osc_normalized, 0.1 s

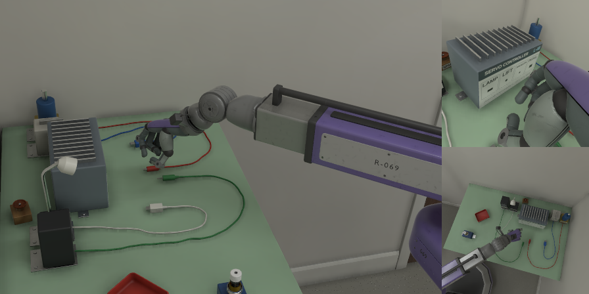R 584 -483 124, 42 15 -89, 38 -92 2, 4, tips 18 30 103, 18 62 104, 7 35 85, -8 31 77, -18 32 70. Base. Camera 831 655 961, -29 -77 -56, -95 32 5

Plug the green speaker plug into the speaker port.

[0.010, -0.024, -0.047, 0.012, -0.015, -0.043, 0.86, 0.000, 0.000, 0.000, 0.000, 0.000, 0.000, 0.000, 0.000, 0.000, 0.000, 0.000, 0.000, 0.000, 0.000, 0.000, 0.000, 0.000, 0.000]
